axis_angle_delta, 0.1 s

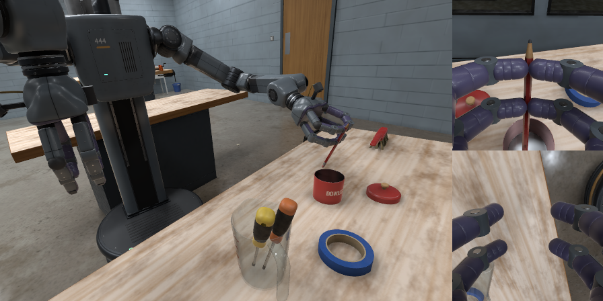R 662 -210 266, 0 0 -100, -100 7 0, 48, tips 22 -33 176, 22 33 176, -22 33 176, -22 -34 176. L 820 398 210, 92 -4 -40, -5 -100 0, 0, tips 22 10 155, 22 -9 156, -22 -10 156, -22 9 156. Camera 1136 -190 454, -78 49 -40, 56 82 -8

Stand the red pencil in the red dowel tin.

right position: 0.0 0.0 0.0; gripper: 4.7; index: 0.0 0.0 0.1; middle: 0.0 0.0 0.1; ring: 0.0 0.0 0.1
left position: 1.6 -0.6 0.2; rotation: 0.02 -0.99 0.10 1.6; gripper: 0.0; thumb: 0.0 -0.4 -0.3; index: 0.0 0.8 -0.5; middle: 0.0 0.9 -0.5; ring: 0.0 -1.0 -0.5
